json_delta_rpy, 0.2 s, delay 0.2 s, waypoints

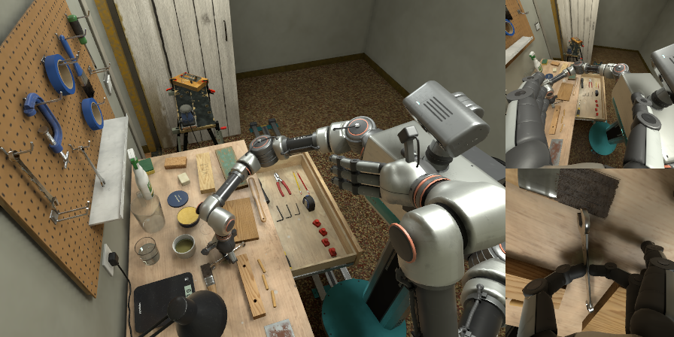R 608 -279 169, 6 1 -100, 32 -95 1, 2, tips 0 -14 129, 23 81 143, 0 6 128, -23 88 141. L 350 58 879, -15 -89 -43, -99 15 3, 126, tips 0 76 145, 23 -74 147, 0 -74 147, -23 -74 147. Base. Camera 723 381 1318, -25 -66 -71, -92 40 -4

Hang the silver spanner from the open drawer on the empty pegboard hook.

{"right": {"position": {"x": 0.3, "y": 1.0, "z": 16.5}, "rotation": {"roll": 0.5, "pitch": 0.5, "yaw": 0.5}, "grip": 0.00, "thumb": {"thumb_x": 0.0, "thumb_y": 9.1, "thumb_z": -5.8}, "index": {"index_x": 0.0, "index_y": -3.0, "index_z": 1.0}, "middle": {"middle_x": 0.0, "middle_y": -8.0, "middle_z": -2.0}, "ring": {"ring_x": 0.0, "ring_y": 1.3, "ring_z": -0.8}}, "left": {"position": {"x": 0.0, "y": 0.0, "z": 0.2}}}
